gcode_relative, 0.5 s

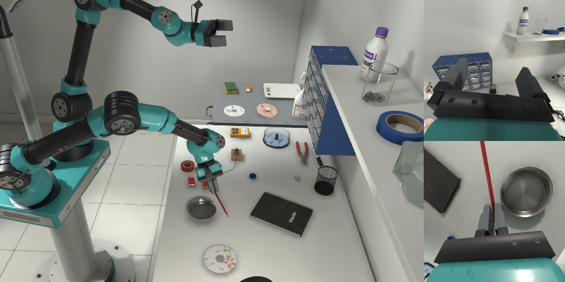R 693 15 93, 38 -35 -86, -83 -53 -16, 7. L 676 241 639, 99 -6 11, -4 -98 -17, 94. Camera 914 -1098 1169, -17 79 -60, 98 22 2

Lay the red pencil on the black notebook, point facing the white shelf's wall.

T1 G91 G1 X58.1 Y3.4 Z9.5 A-1.5 B2.0 C20.7 S0.0
T2 G91 G1 X0.0 Y-0.1 Z0.0
